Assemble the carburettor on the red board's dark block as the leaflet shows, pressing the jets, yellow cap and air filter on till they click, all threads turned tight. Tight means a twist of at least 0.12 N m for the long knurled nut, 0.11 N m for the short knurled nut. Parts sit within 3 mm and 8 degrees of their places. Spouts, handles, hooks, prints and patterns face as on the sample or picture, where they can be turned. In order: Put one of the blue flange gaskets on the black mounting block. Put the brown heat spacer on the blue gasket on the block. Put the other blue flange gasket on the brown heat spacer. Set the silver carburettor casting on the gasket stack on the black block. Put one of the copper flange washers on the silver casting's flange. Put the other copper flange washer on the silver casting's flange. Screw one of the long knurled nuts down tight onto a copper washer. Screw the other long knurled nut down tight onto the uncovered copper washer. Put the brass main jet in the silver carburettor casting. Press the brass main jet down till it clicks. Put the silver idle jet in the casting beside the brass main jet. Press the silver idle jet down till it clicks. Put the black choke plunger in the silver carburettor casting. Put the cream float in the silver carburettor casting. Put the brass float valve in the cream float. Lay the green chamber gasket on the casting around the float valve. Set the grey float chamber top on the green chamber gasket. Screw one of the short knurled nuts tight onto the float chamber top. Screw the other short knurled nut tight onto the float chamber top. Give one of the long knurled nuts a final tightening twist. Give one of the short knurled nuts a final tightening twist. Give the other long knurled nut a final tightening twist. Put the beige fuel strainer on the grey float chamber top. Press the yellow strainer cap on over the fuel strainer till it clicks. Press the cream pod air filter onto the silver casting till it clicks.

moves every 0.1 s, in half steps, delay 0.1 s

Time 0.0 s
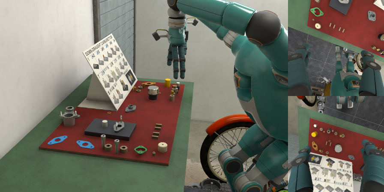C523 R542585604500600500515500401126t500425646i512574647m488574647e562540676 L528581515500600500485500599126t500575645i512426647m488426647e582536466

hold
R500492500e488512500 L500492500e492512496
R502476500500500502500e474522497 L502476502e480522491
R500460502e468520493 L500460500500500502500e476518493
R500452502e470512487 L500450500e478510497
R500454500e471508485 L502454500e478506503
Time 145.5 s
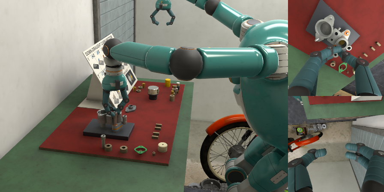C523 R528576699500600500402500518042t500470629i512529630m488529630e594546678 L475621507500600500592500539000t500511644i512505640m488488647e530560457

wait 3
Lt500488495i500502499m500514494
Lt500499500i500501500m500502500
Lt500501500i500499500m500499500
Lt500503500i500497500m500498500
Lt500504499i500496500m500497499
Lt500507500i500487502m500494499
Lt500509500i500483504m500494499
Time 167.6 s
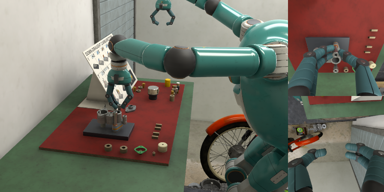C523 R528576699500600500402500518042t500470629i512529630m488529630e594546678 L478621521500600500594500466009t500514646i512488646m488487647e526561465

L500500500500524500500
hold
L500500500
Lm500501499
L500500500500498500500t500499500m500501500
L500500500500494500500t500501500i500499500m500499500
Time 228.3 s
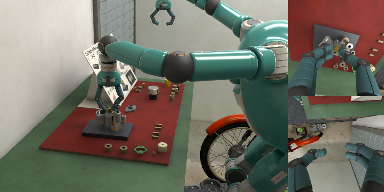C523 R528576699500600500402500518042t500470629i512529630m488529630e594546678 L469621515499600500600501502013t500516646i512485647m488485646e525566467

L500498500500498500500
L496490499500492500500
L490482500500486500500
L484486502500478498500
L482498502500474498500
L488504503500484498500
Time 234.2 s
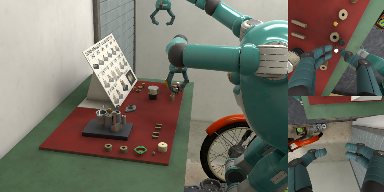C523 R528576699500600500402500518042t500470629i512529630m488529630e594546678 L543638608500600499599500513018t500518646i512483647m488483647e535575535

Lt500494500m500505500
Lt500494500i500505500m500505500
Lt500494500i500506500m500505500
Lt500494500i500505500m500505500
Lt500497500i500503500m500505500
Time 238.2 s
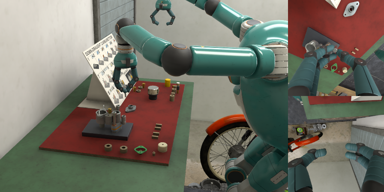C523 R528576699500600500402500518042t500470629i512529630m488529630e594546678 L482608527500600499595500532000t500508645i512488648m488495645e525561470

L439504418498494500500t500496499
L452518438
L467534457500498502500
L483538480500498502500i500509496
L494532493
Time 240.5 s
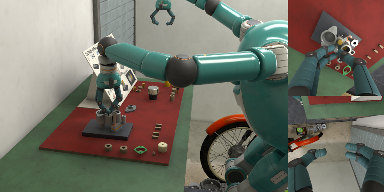C523 R528576699500600500402500518042t500470629i512529630m488529630e594546678 L469621510498600502593501536000t500508646i512490647m488495645e527567461

Li500505498
Lt500497499m500501500
hold
Lt500498499i500504499
Lt500499500i500501500m500499500
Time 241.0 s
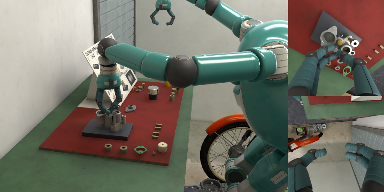C523 R528576699500600500402500518042t500470629i512529630m488529630e594546678 L469621510498600502593501536000t500507645i512489647m488495645e527567461

Lt500501500i500500499m500498500
Lt500502499i500499499m500496500
Lt500503499i500498499m500495500
Lt500506499i500497499m500494500
Lt500506500i500497499m500494501
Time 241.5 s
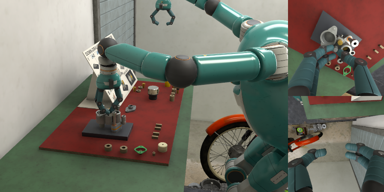C523 R528576699500600500402500518042t500470629i512529630m488529630e594546678 L469621510498600502593501536003t500510645i512486647m488492645e527567461

Li500499499
hold
Li500501500m500498501
hold
hold
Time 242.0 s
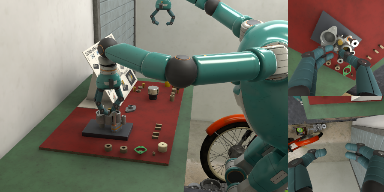C523 R528576699500600500402500518042t500470629i512529630m488529630e594546678 L469621510498600502593501536013t500516645i512485646m488486646e527567461

L496488499
L490478500498498499500
L482484500495498497500
L476498502495500497500
L484502500
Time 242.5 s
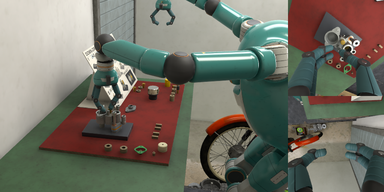C523 R528576699500600500402500518042t500470629i512529630m488529630e594546678 L466618510500600500593500536013t500516645i512485646m488486646e526566464

L494500500
hold
L500500500
hold
L500504500
L500508500
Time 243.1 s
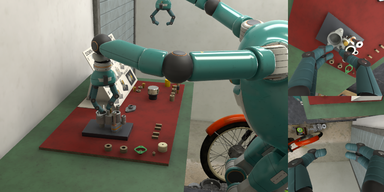C523 R528576699500600500402500518042t500470629i512529630m488529630e594546678 L465618510500600499593500536013t500516645i512485646m488486646e525566467

L500510500
L500512500
L498516500t500500501
L498520500
hold
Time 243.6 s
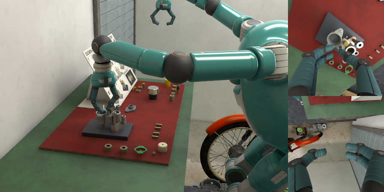C523 R528576699499600500402500518042t500470629i512529630m488529630e594546678 L465620510500600500593500536012t500515645i512485646m488486646e525566467

hold
Lt500502502
hold
L498514500t500507502i500496500m500495500
L499498502498498500500t500508502
L505478511498496500500t500509502
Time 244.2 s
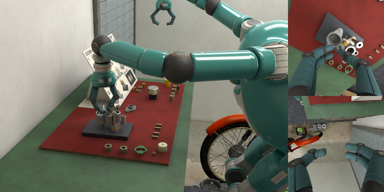C523 R528576699500600500402500518042t500470629i512529630m488529630e594547678 L465619510501600500593500536014t500515645i512484646m488484646e525566467

L528470538500488500500t500508501
L551474564500480502500t500501499
L565488579500476500500t500498499
L566496585500474500500e495494520
L567500586500472500500t500498500
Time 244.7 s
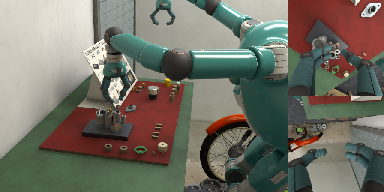C523 R528576699500600500402500518042t500470629i512529630m488529630e594546678 L476614524500600499586500551023t500522646i512481646m488481646e525564469

L569500588500472500500
L569502586500472498500t500499500
L567500586501472498500
L567500586502472500500
L569500586500472500500
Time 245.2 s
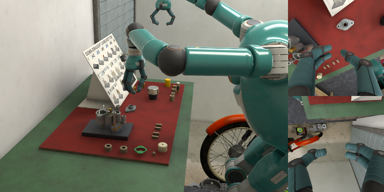C523 R528576699500600500402500518042t500470629i512529630m488529630e594546678 L494614548500600499570500571022t500520646i512481646m488481646e523564479

L569500586500472500500
L567500586502472500500
L567500586502472500500
L569500586500472498500
L569500586500472498500
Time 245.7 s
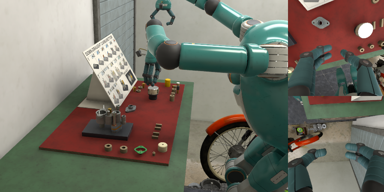C523 R528576699500600500402500518042t500470629i512529630m488529630e594546678 L513614572500600500550500587022t500520646i512481646m488481646e522565497

L567500586500472500500
L567500586502474500500
L567500586502474500500
L566500585500472500500
L568502584500472500500
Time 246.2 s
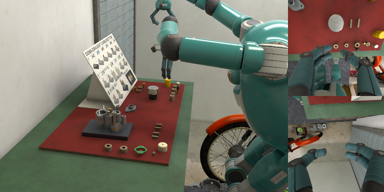C523 R528576699500600500402500518042t500470629i512529630m488529630e594546678 L531614596500600500526500597022t500520646i512481646m488481646e527564520

L568510584500472500500
L563520579500476502500
L543548555502484501500
L522572532502490500500
L507568511
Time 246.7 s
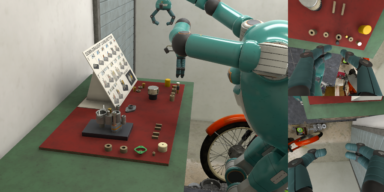C523 R528576699500600500402500518042t500470629i512529630m488529630e594546678 L546622615500600500505500600022t500520646i512481646m488481646e539565541

L502546501
L500524500
hold
L500500500
hold
hold
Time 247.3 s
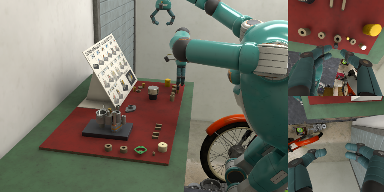C523 R528576699500600500402500518042t500470629i512529630m488529630e594546678 L547631616500600500504500600022t500520646i512481646m488481646e540571542

L500512500
L500526500
L500530500
L500524500
L500514500
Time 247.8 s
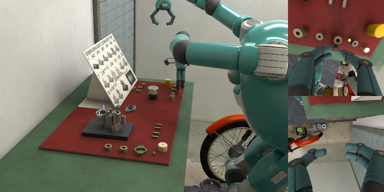C523 R528576699500600500402500518042t500470629i512529630m488529630e594546678 L547636616500600500504500600022t500520646i512481646m488481646e540574542

hold
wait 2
Lt500495500i500504500m500505500
hold
Lt500495500i500504500
Lt500495500i500505500m500505500
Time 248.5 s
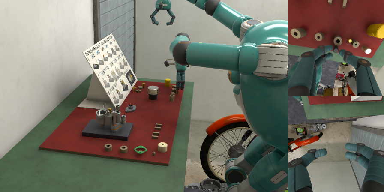C523 R528576699500600500402500518042t500470629i512529630m488529630e594546678 L547637616500600500504500600014t500516646i512484646m488485646e540574542

Lt500495500i500505500m500505500
Lt500495500
Lt500499500i500499500m500505500
Li500500499m500505500
Lm500505500
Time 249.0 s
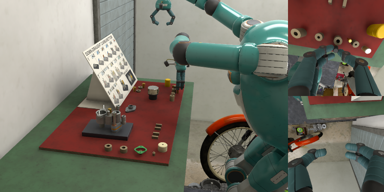C523 R528576699500600500402500518042t500470629i512529630m488529630e594546678 L547637616500600500504500600006t500512646i512486647m488491647e540574542

Lt500498499m500500499
Lt500494498i500504499m500501499
Lt500493498i500505499m500502499
Lt500494498m500502499
Li500506498
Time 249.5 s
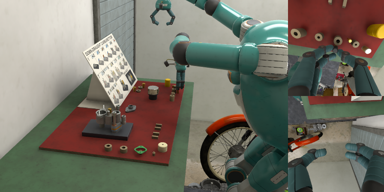C523 R528576699500600500402500518042t500470629i512529630m488529630e594546678 L546637616500600500504500600003t500510645i512485647m488494646e540574542

Li500507497m500501499
Lm500501500
Li500507498
L500488500
L500468500
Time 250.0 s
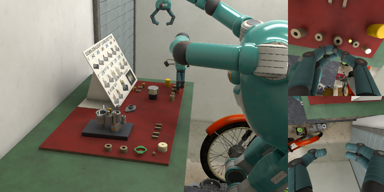C523 R528576699500600500402500518042t500470629i512529630m488529630e594546678 L547637616500600500504500600002t500510645i512486647m488496645e540574542

L500444500
L500420498
L492410485
L479416464498498500500
L463438443498496500500
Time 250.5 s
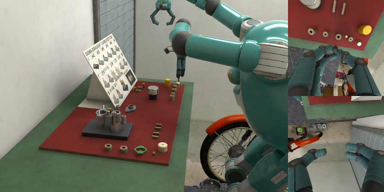C523 R528576699500600500402500518042t500470629i512529630m488529630e594546678 L545618614500600500504500600001t500510645i512486647m488496645e539565541

L452468423500494500500
L447490412500494500500
L444498409500494500500
L445500411500494498500
L445500413498494499500
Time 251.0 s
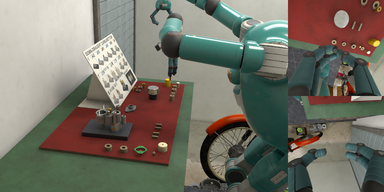C523 R528576699500600500402500518042t500470629i512529630m488529630e594546678 L532611592499600501498499600001t500510645i512486647m488496645e527562520

L445500413498496500500
L447500410500494500500
L444500409500494500500
L445500411498494500500
L445500413498494499500
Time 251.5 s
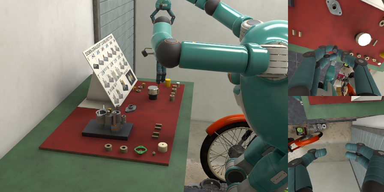C523 R528576699500600500402500518042t500470629i512529630m488529630e594546678 L517611567499600500493500600001t500510645i512486647m488496645e522563496

L445502413498494499500
L445500411498494500500
L445500411
L445500411500496500500
L445500411500494500500
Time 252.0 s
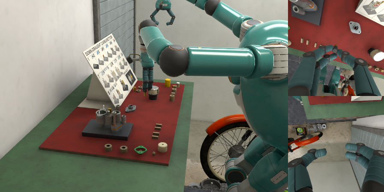C523 R528576699500600500402500518042t500470629i512529630m488529630e594546678 L503612542500600499488501599001t500510645i512486647m488496645e523563474

L445500411500492500500
L445500411498494500500t500497499i500508497
L448502414498494500500
L451504419
L462512439500496500500
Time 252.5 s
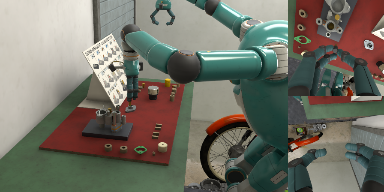C523 R528576699500600500402500518042t500470629i512529630m488529630e594546678 L488612518501600499482501598002t500510646i512486647m488496645e528563459

L480524468
L494526491
hold
hold
hold
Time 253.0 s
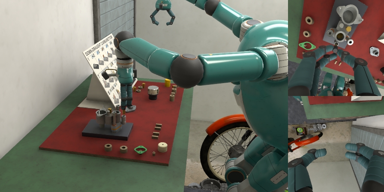C523 R528576699500600500402500518042t500470629i512529630m488529630e594546678 L484616512501600499481501598002t500510646i512486647m488496645e530564455

L500500500
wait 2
L500502500498500500500
L500504502497500503500
L499506504497500503500
L499506504494500501500
L499508502
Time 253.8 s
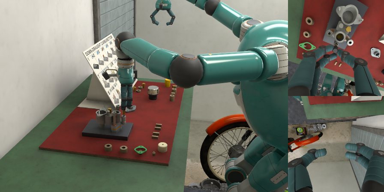C523 R528576699500600500402500518042t500470629i512529630m488529630e594546678 L484617512499600497481503598002t500510646i512486647m488496645e530565455

L499510502
L500512500
L500510500
L500510500
L500510500
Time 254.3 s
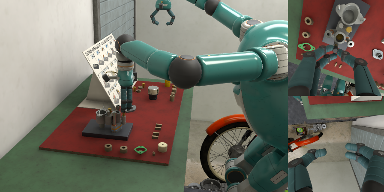C523 R528576699500600500402500518042t500470629i512529630m488529630e594546678 L484620513499600495481505598002t500510646i512486647m488496645e529566456

L500512500
L500512500
L500510500
L500510500
L500508500
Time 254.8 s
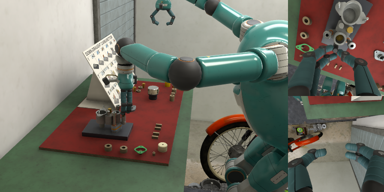C523 R528576699500600500402500518042t500470629i512529630m488529630e594546678 L484623513499600495481505598002t500510646i512486647m488496645e529567456

L500504500
hold
hold
Lt500498499i500504499
Lt500501500i500501500
Lt500502500i500498500m500498500
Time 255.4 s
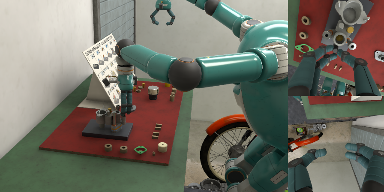C523 R528576699500600500402500518042t500470629i512529630m488529630e594546678 L484623513499600495481505598002t500510646i512486647m488496645e529567456

Lt500503500i500497500m500497500
Lt500504500i500496500m500495500
Lt500505500i500495500m500492501
Li500498500m500492501
Li500502500m500493501
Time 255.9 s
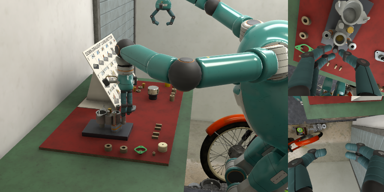C523 R528576699500600500402500518042t500470629i512529630m488529630e594546678 L484623513499600495481505598012t500516646i512481647m488490645e529567456

hold
hold
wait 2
E506500
E520500
E533500
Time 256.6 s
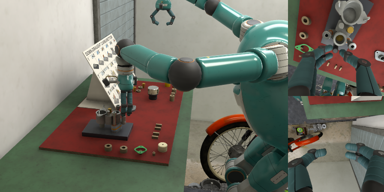C523 R528576699500600500402500518042t500470629i512529630m488529630e594546678 L484623513499600495481505598015t500517646i512484647m488485646e529567456

E531500
hold
hold
hold
hold
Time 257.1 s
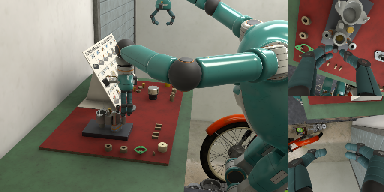C523 R528576699500600500402500518042t500470629i512529630m488529630e594546678 L484623513499600495481505598015t500517646i512484647m488485646e529567456

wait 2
L500496500m500499501
L502478498t500509500i500491500m500490501
L509462493t500512500i500488500m500487501
L535476470502502500500m500489500e522478459
L561500447
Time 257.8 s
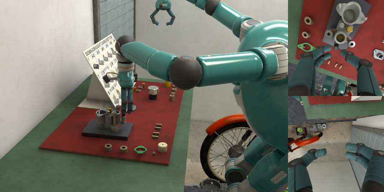C523 R528576699500600500402500518042t500470629i512529630m488529630e594546678 L485619512499600495481504598028t500523646i512478647m488478647e530565455

L573522434504502500500
L577534433504504500500
L579536433504504498500
L579536433504504498500
L575536433504504498500
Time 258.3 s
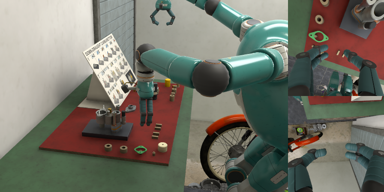C523 R528576699500600500402500518042t500470629i512529630m488529630e594546678 L504624495499600498484502599039t500529646i512472647m488472647e545562434

L568536440
L546536461502502498500
L522534481
L506522495
L500508500
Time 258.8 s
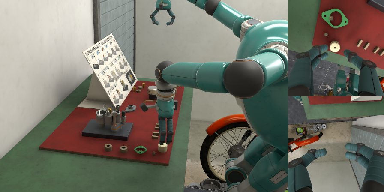C523 R528576699500600500402500518042t500470629i512529630m488529630e594546678 L519634483500600500486500599039t500529646i512472647m488472647e559558423

hold
hold
hold
L504510500
L508522499500500502500
L508526499
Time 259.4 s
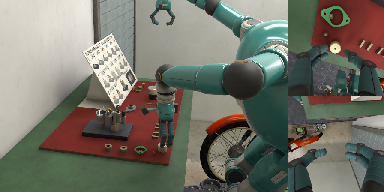C523 R528576699500600500402500518042t500470629i512529630m488529630e594546678 L519637483500600500486500599039t500529646i512472647m488472647e559559423

L502524498
hold
L498504500
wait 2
Lt500495500i500505500m500505500
Li500506500m500506500
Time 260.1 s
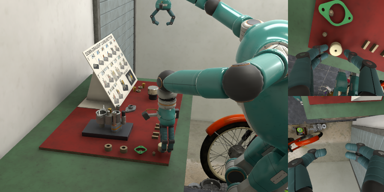C523 R528576699500600500402500518042t500470629i512529630m488529630e594546678 L520641483499600500486500599039t500529646i512472647m488472647e559560423

Lt500494500
Lt500498499i500502499m500502499
Lt500495499i500504499m500504499
hold
Li500504499
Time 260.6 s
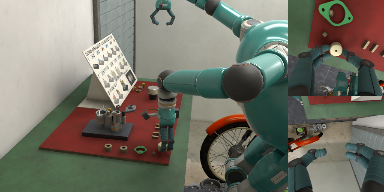C523 R528576699500600500402500518042t500470629i512529630m488529630e594546678 L520641483499600500486500599028t500523645i512477647m488478646e559560423

Li500505499
Lt500497499m500502500
Li500506499
Lt500496499
L500496500
L500478500
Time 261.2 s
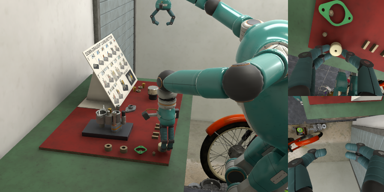C523 R528576699500600500402500518042t500470629i512529630m488529630e594546678 L520641483499600500486500599025t500522645i512477647m488482646e559560423

L500456500
L500430500t500497500i500505499
L498410500t500498500i500504499m500499500
L490400505498502498500e504464504
L477406513498506498500t500498499e485478514
